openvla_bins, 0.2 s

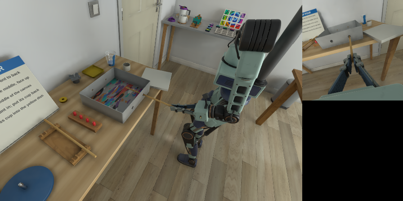R 129 39 836, -86 -8 51, 45 -61 66, 8. Base. Camera 641, 9 -71 -70

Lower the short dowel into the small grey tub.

103 118 135 128 128 128 0 128 128 128
